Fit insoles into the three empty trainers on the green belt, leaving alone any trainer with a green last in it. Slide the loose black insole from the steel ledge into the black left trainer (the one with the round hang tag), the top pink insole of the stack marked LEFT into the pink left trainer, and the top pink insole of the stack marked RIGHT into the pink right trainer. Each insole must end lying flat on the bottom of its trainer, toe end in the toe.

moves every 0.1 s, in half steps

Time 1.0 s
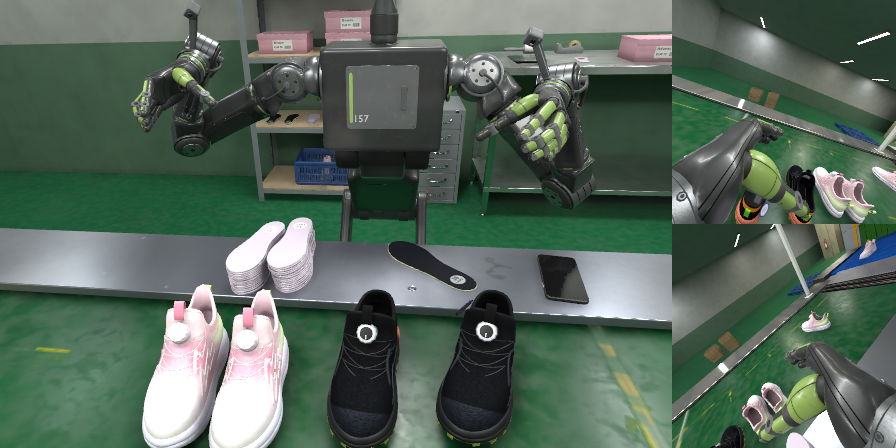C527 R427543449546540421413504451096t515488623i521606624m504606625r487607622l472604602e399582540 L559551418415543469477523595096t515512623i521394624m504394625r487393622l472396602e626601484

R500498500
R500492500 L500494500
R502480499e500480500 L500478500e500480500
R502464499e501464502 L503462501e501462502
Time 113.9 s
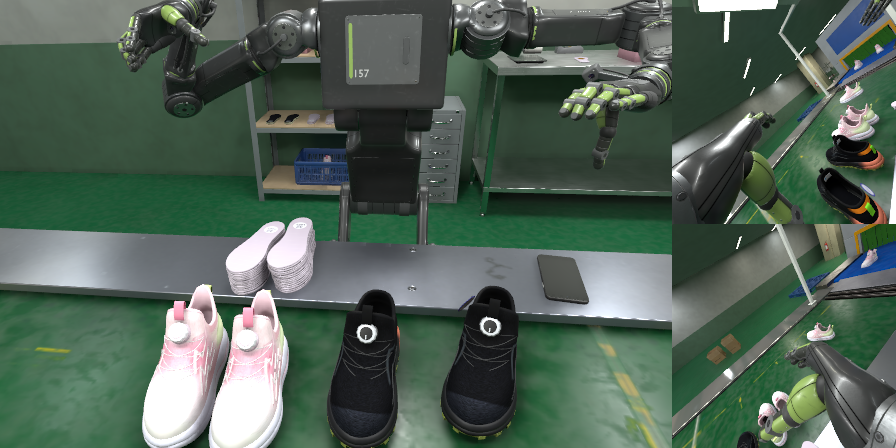C527 R427517449546540421413504451096t515488623i521606624m504606625r487607622l472604602e399556539 L585554408449577462562563546096t515536606i521370607m504370608r487369604l469376584e656521503

hold
hold
Ri499500500m500496500
Ri497500500m500476497r500484501l500495502
Ri496500500m501449480r500456492l502471507
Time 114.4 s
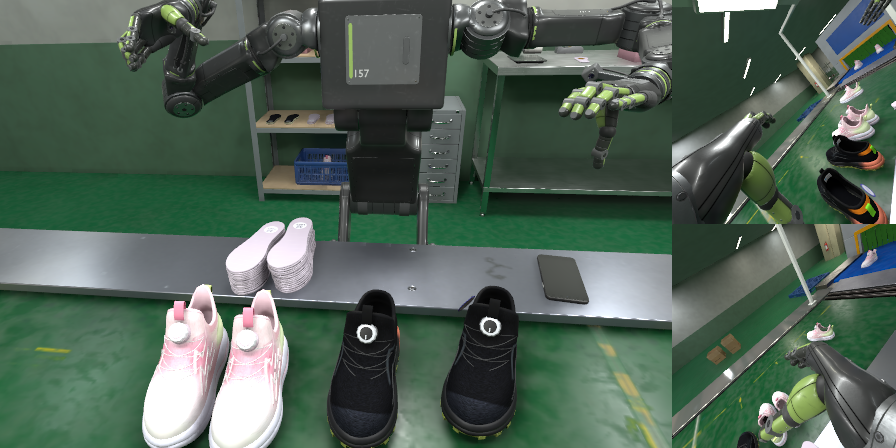C527 R427517449546540421413504451096t515488623i520606624m504599625r487603622l472603603e398556539 L584553408449577462562563546096t515536606i521370607m504370608r487369604l469376584e656521502

Ri495500500m502445456r502438465l506442491
Rm502465456r503452448l507441463
Rm501488473r502478457l505467455
Rm501497492l501493466
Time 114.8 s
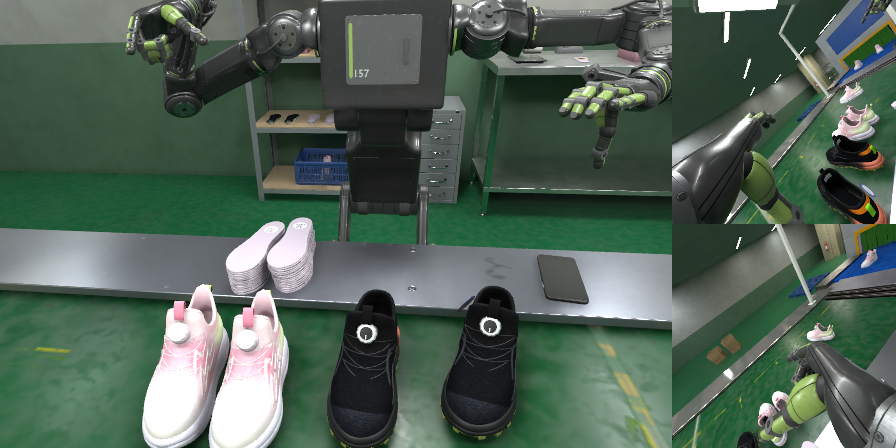C527 R427517449546540421413504451072t515488623i515605624m506545579r490540574l479538574e398556539 L585553408449577462562563546096t515536606i521370607m504370608r487369604l469376584e656521502

Rm500499495r500500495l500500489
Rr500500498l501500496
Rr500500498l500500498
R504500500499496498500l500500498
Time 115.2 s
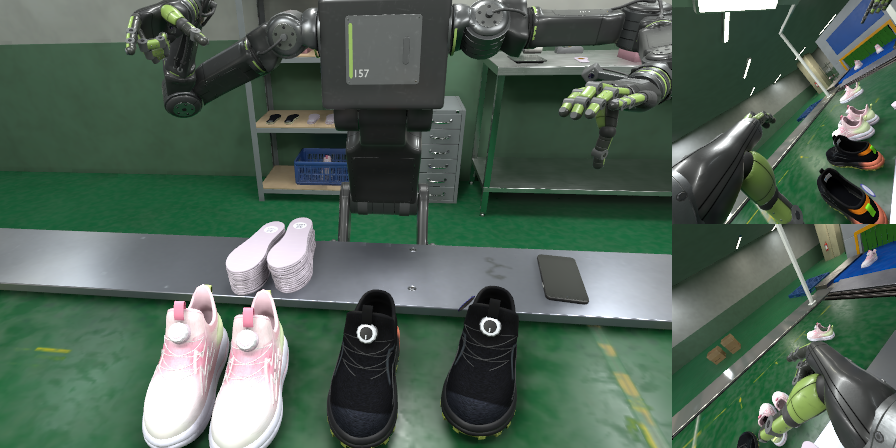C527 R427517449546540421413504451072t515488623i515605624m506544574r490539568l479539561e398556539 L584553408449577462562563546096t515536606i521370607m504370608r487369604l469376584e656521502

R512502497500492496500r500500498l500500499
R518502495501488494500r500501499
R525502494500484493500r500501499
R531500492500480488500
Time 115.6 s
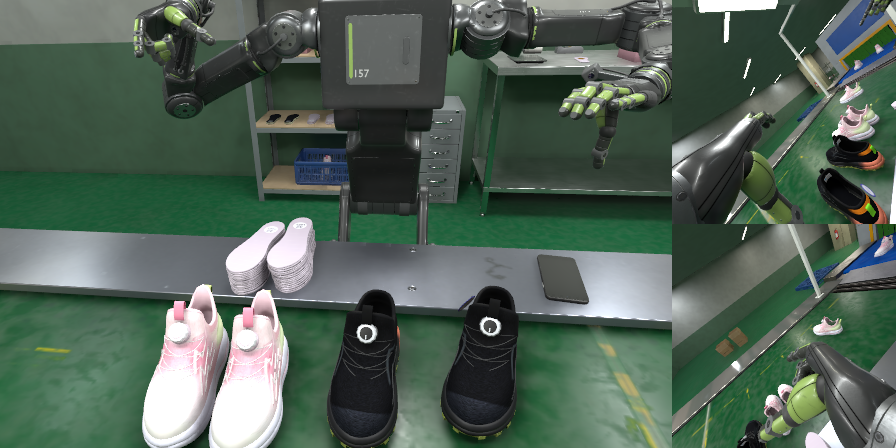C527 R431517448554538425418508444072t515488623i515605624m506544574r490540567l479539560e399556539 L585553408449577462562563546096t515536606i521370607m504370608r487369604l469376584e656521502

R538500493499476484500
R545496493498472482500
R551492494496468479500
R553488497494466475500e506510494
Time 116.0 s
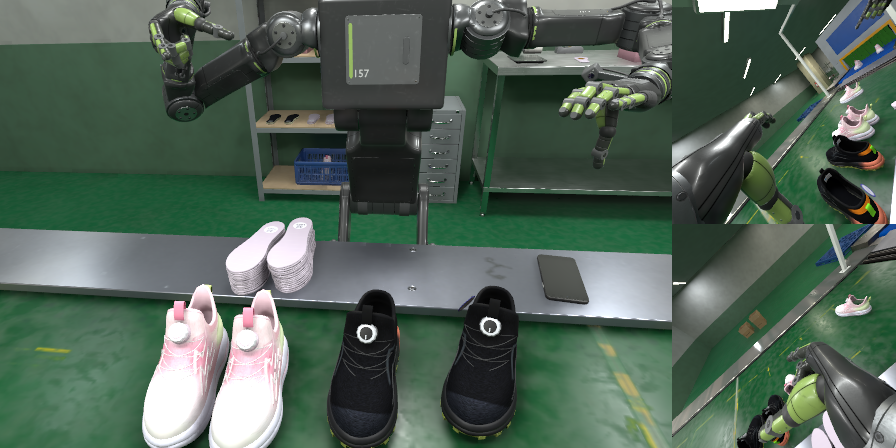C527 R442516446573529438433517428072t515488623i515605624m506544574r490540566l479539560e400558537 L584553408449577462562563546096t515536606i521370607m504370608r487369604l469376584e656521502

R554482499494464471500e506510494
R552472503492462465500e506510491
R549462507490462461500e506514487
R541454509488464455500e508514486
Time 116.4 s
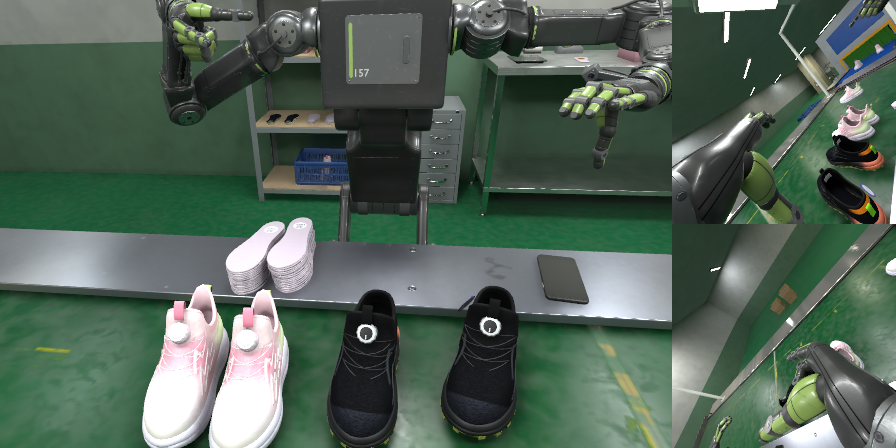C527 R454510448592505461461526412072t515488623i515605624m506544574r490540566l479539560e401560535 L585554408449577462562563546096t515536606i521370607m504370608r487369604l469376584e656521502

R531446509488464451500e509514485
R519438507488466446500e510514482
R502434503489470441500e510516482
R485430498492476434500e509516480
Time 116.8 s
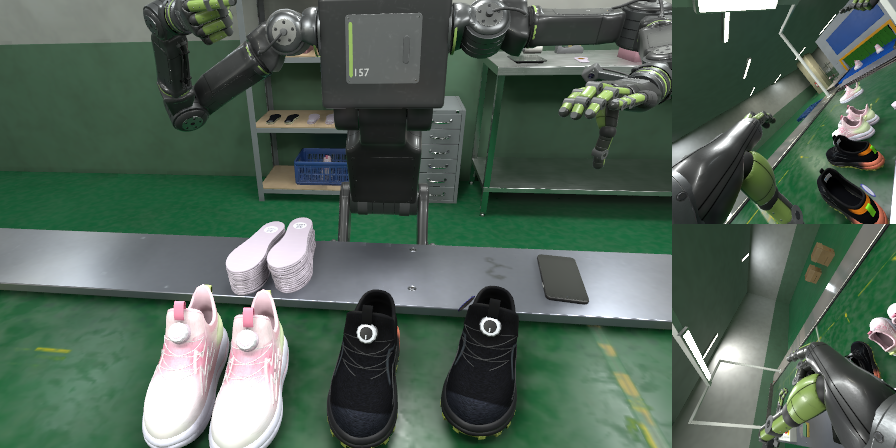C527 R459495450592464486496526404072t515488623i515605624m506544574r490540566l479539560e402563531 L585553408449577462562563546096t515536606i521370607m504370608r487369604l469376584e656520502

R466432491494480430500e511516479
R446438482496484427500e511516479
R429450467501488423500e512516478
R415468452509492424500e513514475
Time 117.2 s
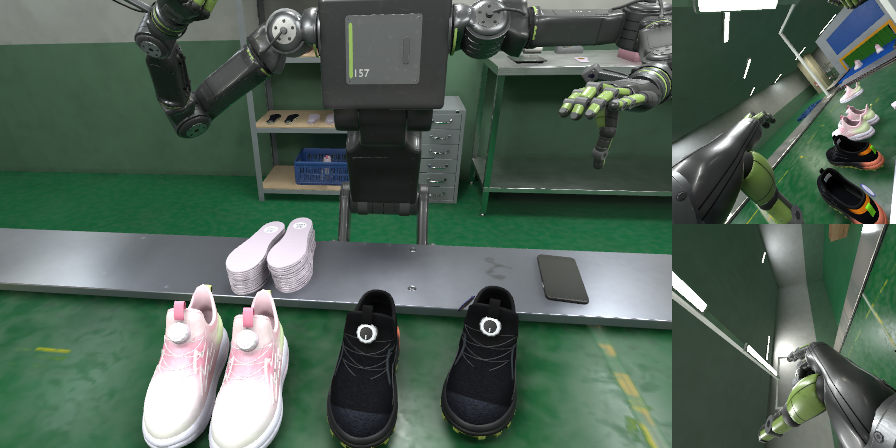C527 R446480446561421497521519404072t515488623i515605624m506544574r490540566l479539560e404566526 L585553408449577462562563546096t515536606i521370607m504370608r487369604l469376584e656521502

R408486437516496424500e513512475
R404510423525498423500e513512475
R407536412531500426500e511512476
R416562404539500431500
